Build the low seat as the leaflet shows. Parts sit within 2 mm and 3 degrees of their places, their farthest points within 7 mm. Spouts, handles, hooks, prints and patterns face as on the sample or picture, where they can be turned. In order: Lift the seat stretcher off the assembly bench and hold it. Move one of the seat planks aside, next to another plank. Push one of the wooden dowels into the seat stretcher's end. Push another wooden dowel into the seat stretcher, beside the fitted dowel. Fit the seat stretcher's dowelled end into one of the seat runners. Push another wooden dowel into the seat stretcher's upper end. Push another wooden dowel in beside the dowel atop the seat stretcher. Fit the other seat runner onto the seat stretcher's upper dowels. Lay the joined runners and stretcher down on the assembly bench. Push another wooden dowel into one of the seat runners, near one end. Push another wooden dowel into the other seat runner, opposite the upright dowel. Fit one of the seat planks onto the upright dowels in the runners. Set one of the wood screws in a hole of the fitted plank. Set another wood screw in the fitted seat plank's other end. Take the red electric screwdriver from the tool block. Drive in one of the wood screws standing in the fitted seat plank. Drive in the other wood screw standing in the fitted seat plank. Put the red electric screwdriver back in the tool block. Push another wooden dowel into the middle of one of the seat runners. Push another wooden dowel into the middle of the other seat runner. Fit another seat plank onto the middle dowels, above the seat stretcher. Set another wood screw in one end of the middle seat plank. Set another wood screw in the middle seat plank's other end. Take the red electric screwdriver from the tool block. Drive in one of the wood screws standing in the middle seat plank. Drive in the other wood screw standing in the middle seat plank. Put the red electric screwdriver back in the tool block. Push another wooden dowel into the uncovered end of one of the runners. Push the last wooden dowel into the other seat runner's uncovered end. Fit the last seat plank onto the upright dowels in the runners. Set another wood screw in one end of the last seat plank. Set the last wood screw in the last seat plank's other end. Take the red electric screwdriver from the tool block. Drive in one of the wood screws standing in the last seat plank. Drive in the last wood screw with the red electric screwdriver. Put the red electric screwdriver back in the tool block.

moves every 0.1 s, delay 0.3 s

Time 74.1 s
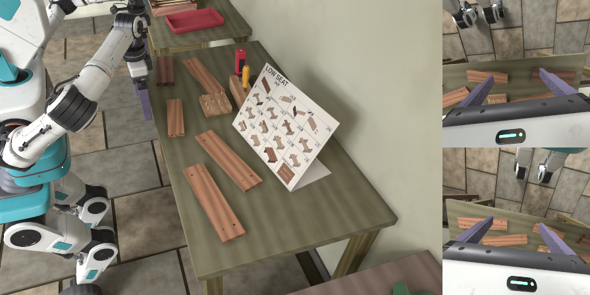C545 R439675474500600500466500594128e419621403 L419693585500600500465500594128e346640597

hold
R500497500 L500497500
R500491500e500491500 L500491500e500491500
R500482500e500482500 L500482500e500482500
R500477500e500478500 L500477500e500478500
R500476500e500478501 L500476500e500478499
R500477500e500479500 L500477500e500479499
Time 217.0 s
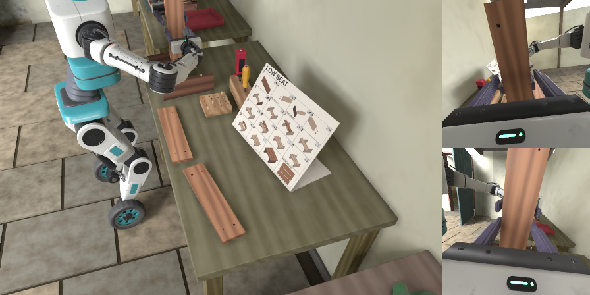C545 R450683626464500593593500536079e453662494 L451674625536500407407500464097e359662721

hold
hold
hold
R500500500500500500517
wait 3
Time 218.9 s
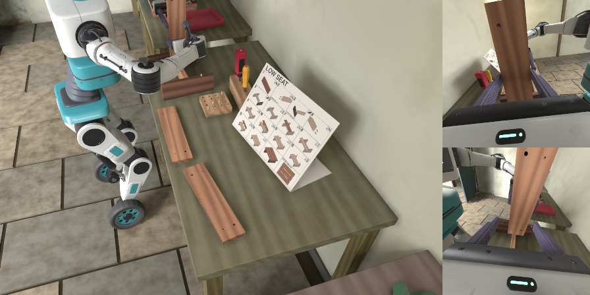C545 R455684606465533587593499538096e443653482 L453678625535519408407500464080e362654720

R504502480483499493500 L507513502517500506500
R504503479483499493500 L507514503517500506500
R504502478483499492500 L506514503517500506500
R504501478482499492500 L506514503517499506500
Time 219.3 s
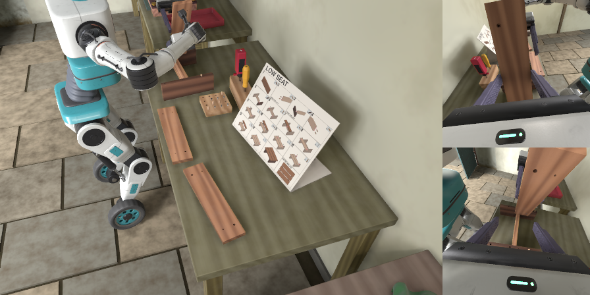C545 R457686598469556577592498539096e441648481 L455683625532543416407499464080e368637715

R504501478482499493500 L506514503517499506500
R504501478483499493500 L506514504517500506500
R504501478483499492500 L506514504517500506500e519475465
R504500477483499492500 L505514504517500506500
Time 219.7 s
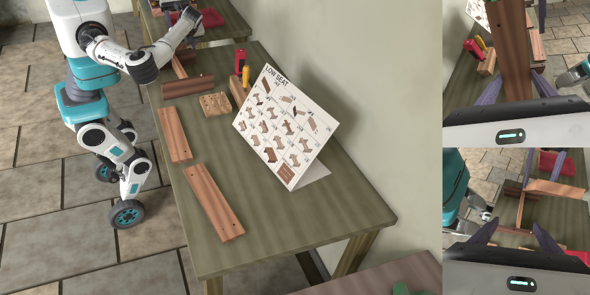C545 R459687588476577559591498540096e441644482 L458690626527567431407499464080e376623705

R504500477482499493500e504482510 L505514504517500506500
R504500477482499493500e504481511 L505514504517500507500e520495469
R505499477483499493500 L505514504517500507500e521503474
R505499477483499493500 L506514504517500506500e520505473
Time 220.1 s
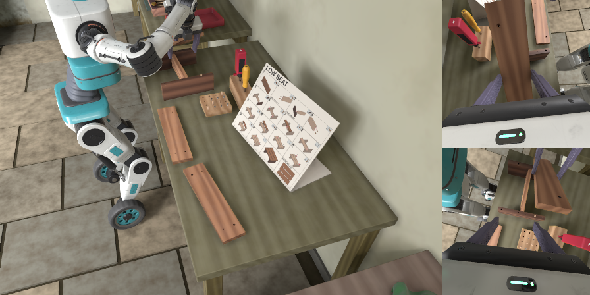C545 R461687578485592536591498542096e443639485 L461697628519585451407500464080e384612690

R504498481485499493500 L505513504517500506500e520507472
R502498486489499495500 L505512504517500506500e520509470
R501499492494499498500 L509518504515500505500e522519475
L516529502511500504500e524535485
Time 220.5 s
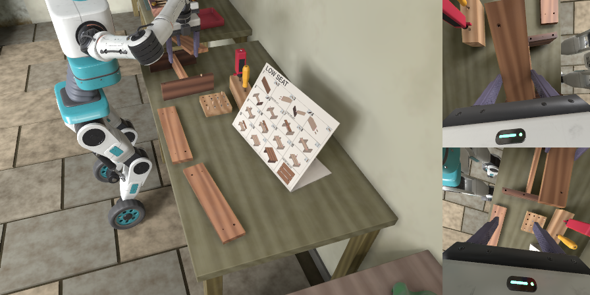C545 R463686567496600508590500543096e445631490 L463704630508597479407500463080e393612677

L517531501506500502500e522539492
L513524501503500501500e514529495
L508513500
hold
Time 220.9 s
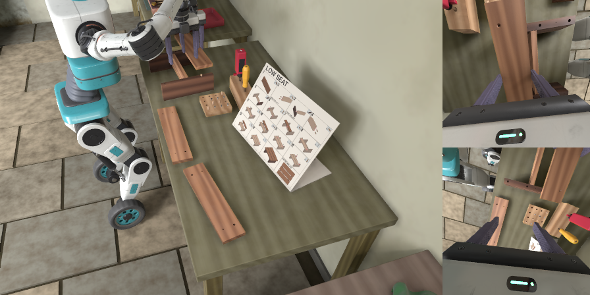C545 R464686564500600500590500544096e445629492 L468714632500600499407500463080e403622666

L500500500
hold
hold
hold
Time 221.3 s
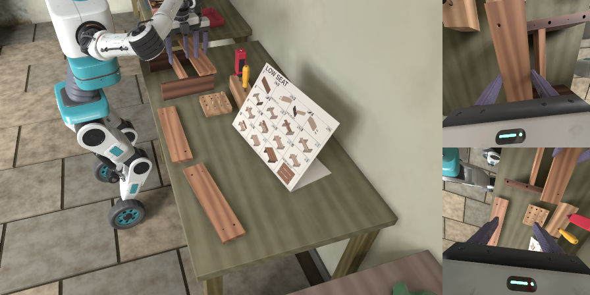C545 R463686564500600500590500544096e445629492 L471720632500600501407500463080e408630664

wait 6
L500498500
hold
hold
hold
L500506501e501506504
L500513502e503514507
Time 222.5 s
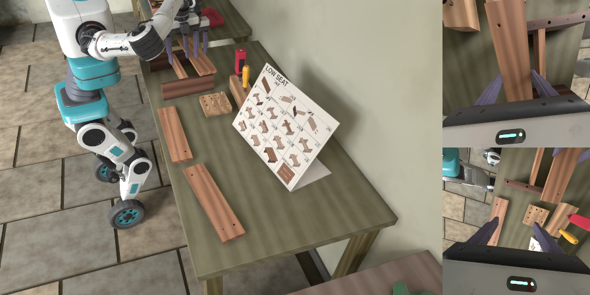C545 R463686564499600500590500544096e445629492 L471719632500600501407500463080e407630664

L500513502
L500508501
L500505501
L499506500
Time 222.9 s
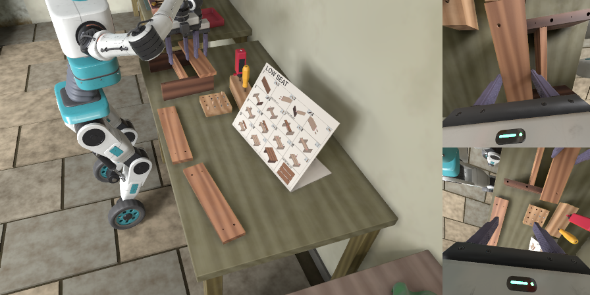C545 R463686564499600500590500544096e445629492 L471723632500600501407500463080e408633666

hold
hold
hold
L500500500
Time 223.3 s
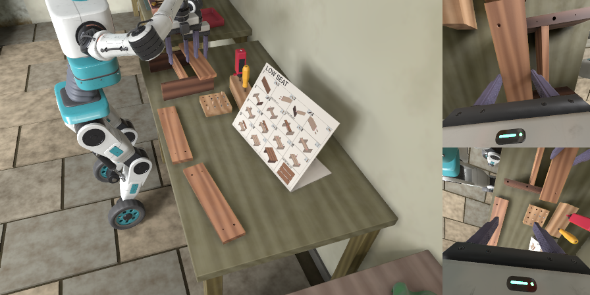C545 R463686564500600500590500544096e445629492 L471725632500600501407500463080e409635666

L500499500501500500510
hold
hold
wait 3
L500499501500500500500
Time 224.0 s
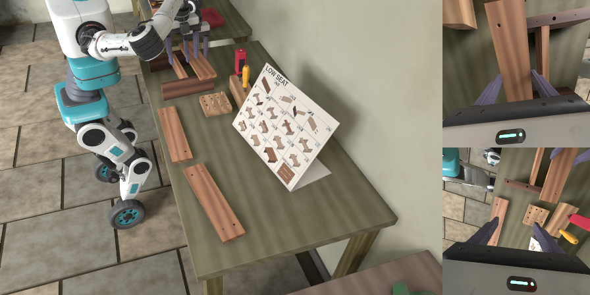C545 R463686564499600500590500544096e445629492 L471725632500600501407500463090e409635666

L499494503
L498489504
L498492503
L500497501
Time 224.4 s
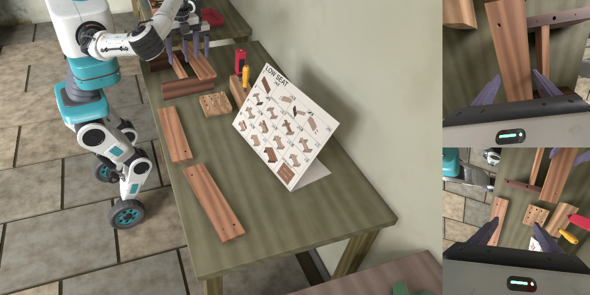C545 R463686564500600500590500544096e445629492 L471725633500600501407500463090e409635666

hold
L500500500500500500466
hold
L500500500
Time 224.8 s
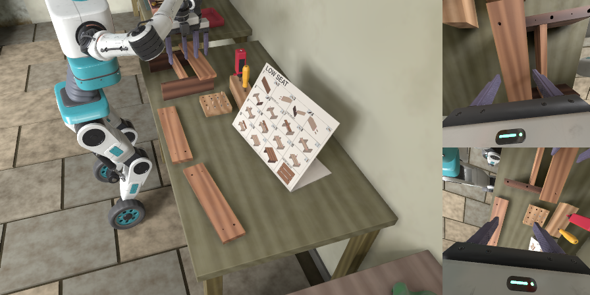C545 R463686564500600500590500544096e445629492 L471722634500600501407500463090e408633667

hold
hold
hold
L500501500
L500507500
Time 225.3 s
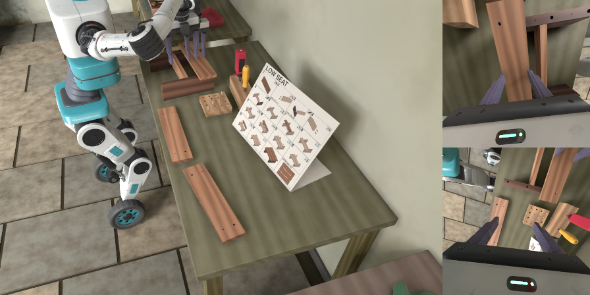C545 R463686564500600500590500544096e445629492 L471722634500600501407500463055e408633667

L500513500
L500515500499500500500
L500517500
L500517500
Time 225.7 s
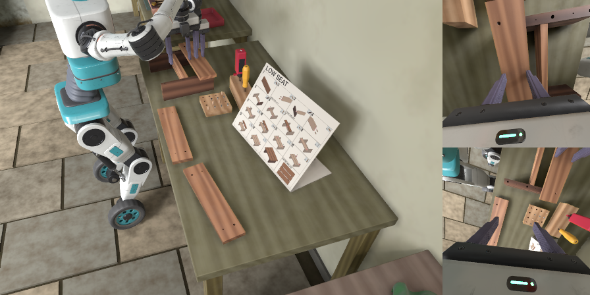C545 R463686564500600500590500544096e445629492 L471724634500600501407500463056e408633667

hold
hold
hold
R508511502500500500460 L500508500
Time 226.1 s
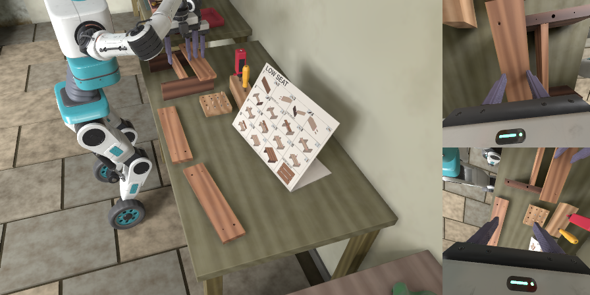C545 R463686564500600500590500544096e445629492 L471725634500600500407500463056e408635667

R514522503500500500460 L499498500
R520532504500500500460 L496485502
R523538506 L489474506
R524543507500500500460e511507510 L475481515
R526544507500500500460 L462496523
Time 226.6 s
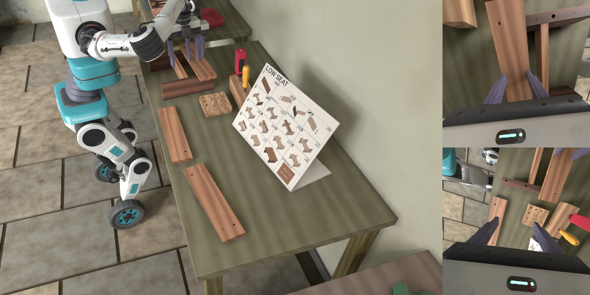C545 R466691565500600500590500544096e446630492 L471724634500600500407500463056e408634668

R527544507500500499460 L457503526e473478534
R526545506 L456503526
R526545505 L455503526
R525542506 L456504526
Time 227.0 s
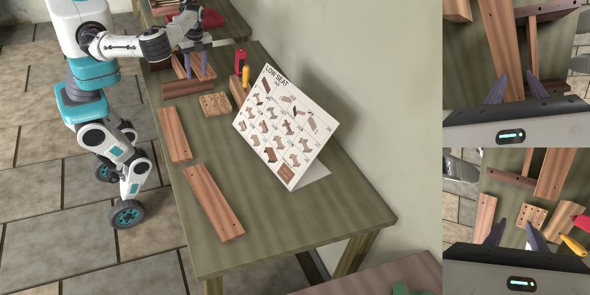C545 R475706567499600500590501544056e452634497 L463717638500600500407501463056e400625678

R519532505 L456504526
R512520503 L455503526e465500532
R506509502 L455503526e462510537
L455504526e460516537
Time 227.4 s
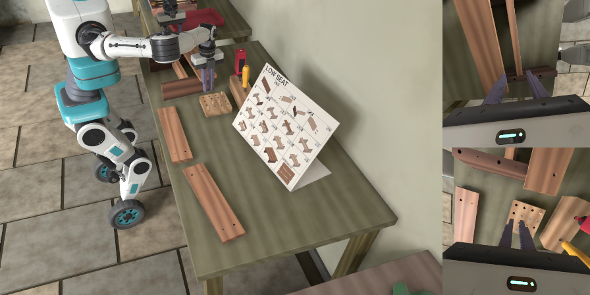C545 R487726569499600499590501544016e458640504 L444719650501600500407501463056e387618692

L455504526e456520535
L456504526e453525532
L456504526e449528528
L456504527e445531523
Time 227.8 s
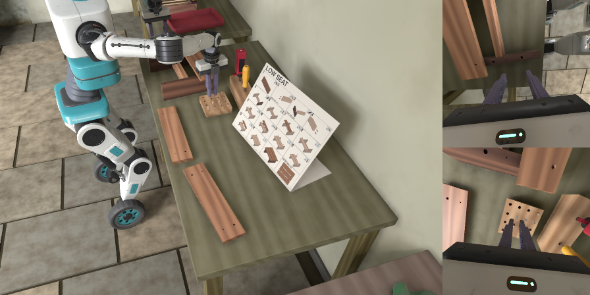C545 R491734571500600500590500544016e459643507 L424720661501600500407501463056e370621707

L456503527e439534518
L458503525e441534510
L468503519e456527503
L480502512e472515500
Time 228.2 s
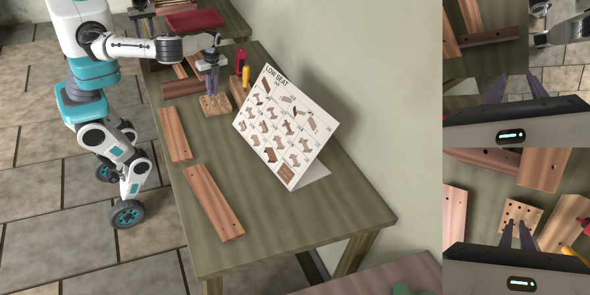C545 R491734571500600500590500544016e459643507 L402722674501600500407501463056e346633720

L491501506
hold
L500500500
hold
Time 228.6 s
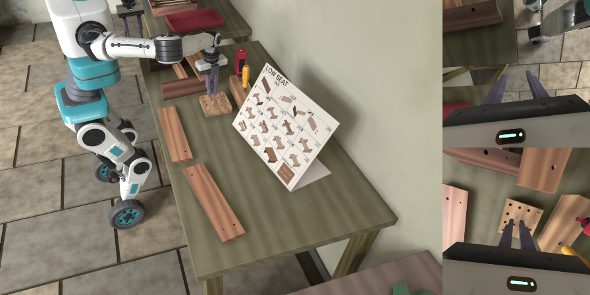C545 R491733571500600500590500544016e459643507 L388723682501600500407501463056e325645723

hold
hold
hold
L500501500
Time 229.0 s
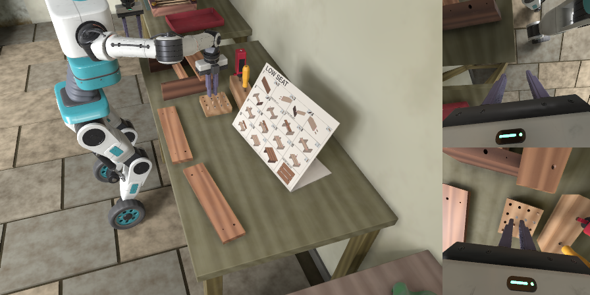C545 R491734571500600500590500544016e459642507 L387723683500600500407500463056e325645723

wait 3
R499503501
R498508503
R497512505
R498514505
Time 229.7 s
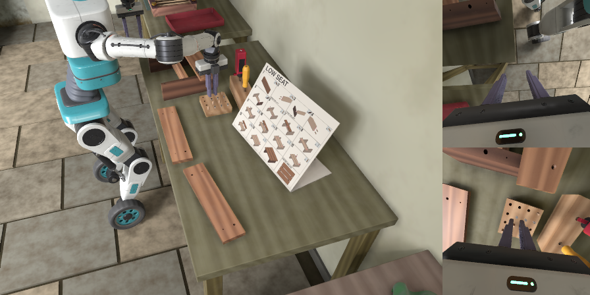C545 R491733571500600500590500544016e459642507 L387723683500600500407500463056e325645723

R499514503
R499513501
R500507500
R500502500
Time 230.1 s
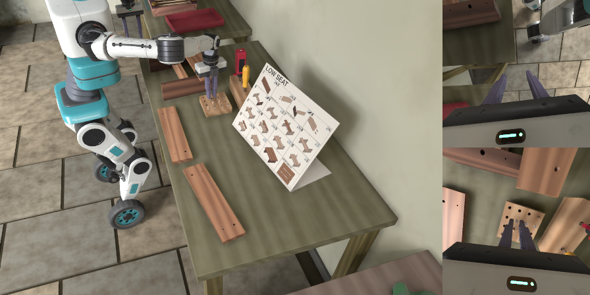C545 R490738572500600500590500544016e460644509 L387723683500600500407500463056e325645723

hold
R500500500500500500483
hold
hold
hold
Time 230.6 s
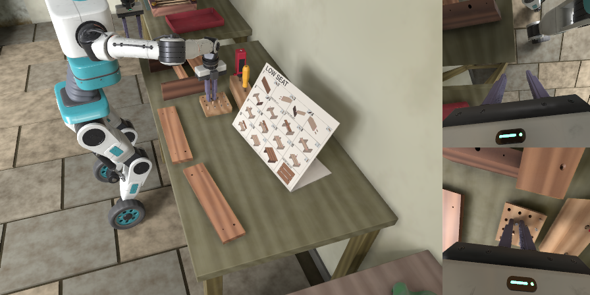C545 R490742573500600500590500544016e461646509 L387723683500600500407500463056e325645723

hold
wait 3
R500492500e498493498
R499482501
R498472505
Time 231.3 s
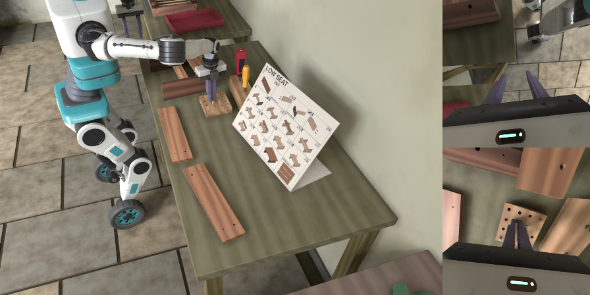C545 R490742573500600500590500544006e461646510 L387723683500600500407500463056e325645723

R496465510
R492461521500500500500
R488460530
R486463534e503480524
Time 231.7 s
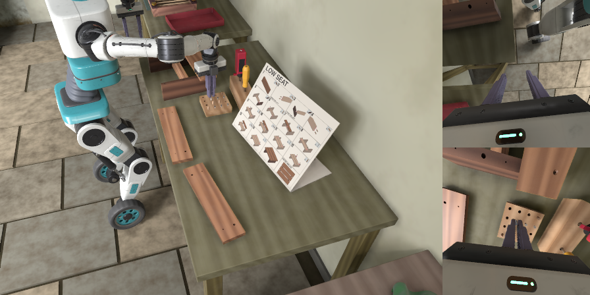C545 R490736573500600500590500544006e460642509 L387723683500600500407500463056e325645723

R485468537e503481528
R484479541e504485533
R482489545e504490538
R481496548e504495543
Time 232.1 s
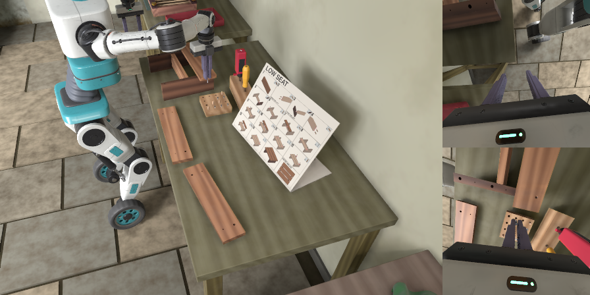C545 R486719583500600500590500544006e460634516 L387723683500600500407500463056e325645723

R481498550e502497544
R480500550e499497545
R480501550
R481501550
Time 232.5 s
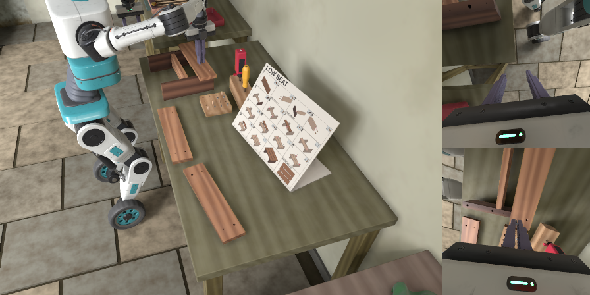C545 R477711604500600499590500544006e462630533 L387723683500600500407500463056e325645723

R481501550
R480502550
R480502550
R481501550
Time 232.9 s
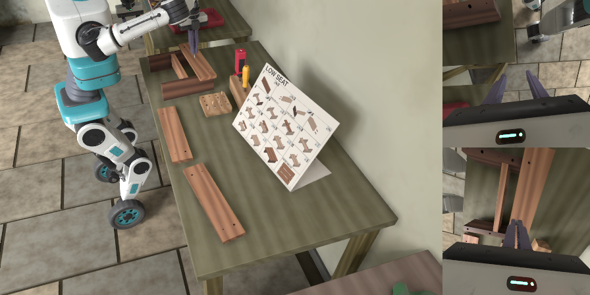C545 R469711627500600499590500544006e461629554 L387723683500600500407500463056e325645723

R482501547
R486501536
R492501522
R497500510 L501500500
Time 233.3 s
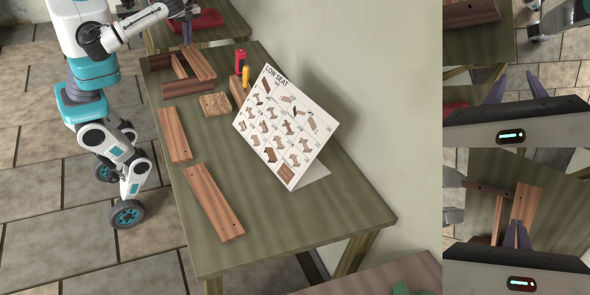C545 R460712649500600499590501544006e454633575 L387723683500600500407500463056e325645723

R499500503
L500500500
hold
hold
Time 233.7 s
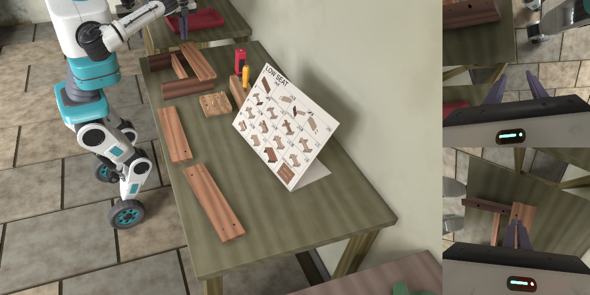C545 R455712660500600500590500544006e448637586 L388723683500600500407500463056e325645723

hold
R499508502
R497515505
R497514504
R499509502
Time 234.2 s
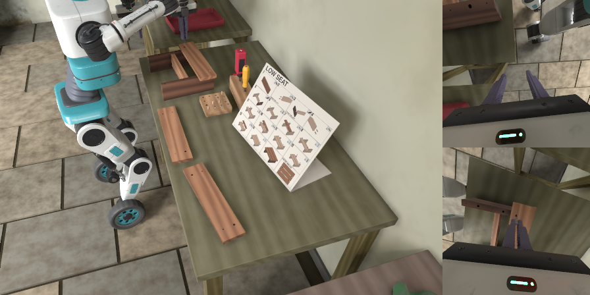C545 R455712660500600500590500544006e448637585 L388723683500600500407500463056e325645723

R500507500
R500506500
hold
hold
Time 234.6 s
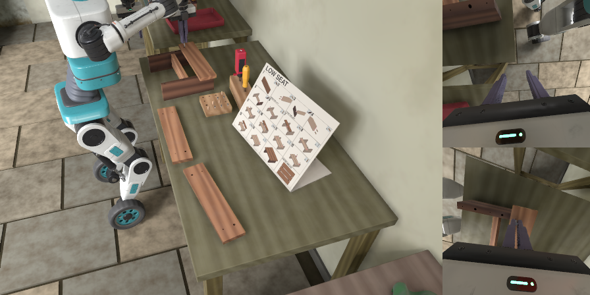C545 R455718661500600500590500544006e448640587 L388723683500600500407500463056e325645723

hold
R500507500
R500512500500500500510
R500509500
R501503500
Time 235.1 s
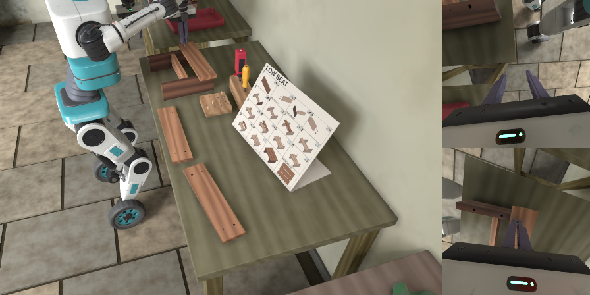C545 R454719662500600500590500544006e448640587 L388723683500600500407500463056e325645723

hold
hold
hold
R499498500
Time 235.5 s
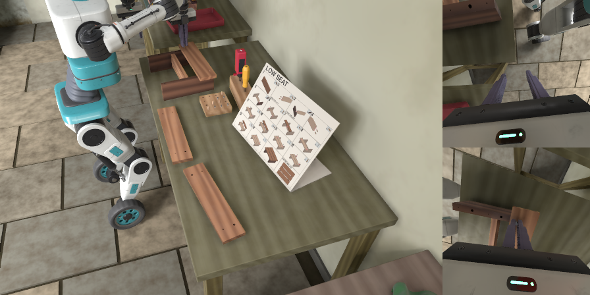C545 R454722661500600500590500544007e448642588 L388723683500600500407500463056e325645723

R499490500
R501483497e499486497
R506483485e507483485
R512488471
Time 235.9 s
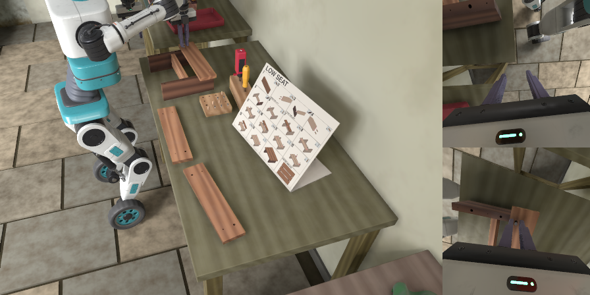C545 R454722662500600500590500544016e448642587 L388723683500600500407500463056e325645723

R516494459
R518499453
R518502452
R518503451
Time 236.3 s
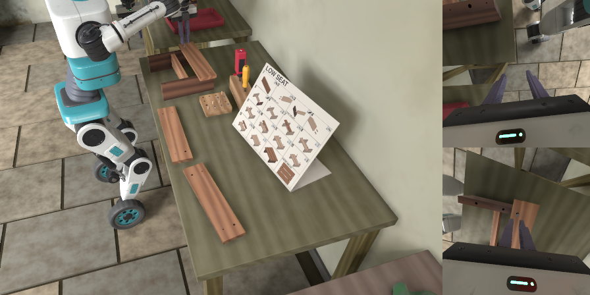C545 R457716655500600500590499544016e451636581 L387724683500600500407500463056e325646723

R519502451
R519502451
R519502451e506497457
R519502452e503497457
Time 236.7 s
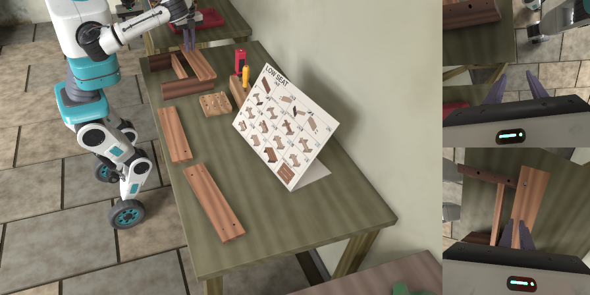C545 R465716634500600501590499544016e460632560 L388723683500600500407500463056e325646723

R519502452e500499456
R519503451
R519503452
R518505452
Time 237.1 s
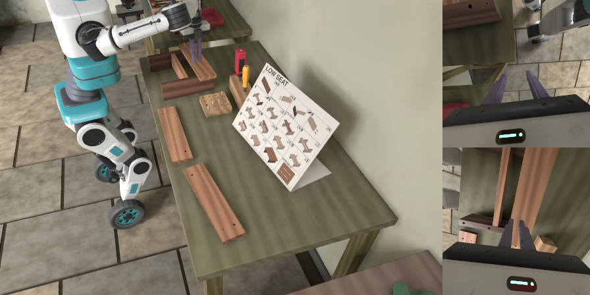C545 R473717613500600501590499544016e463631540 L388723683500600500407500463056e325645723

R518511453
R518516454
R518519455e492510471
R517520456
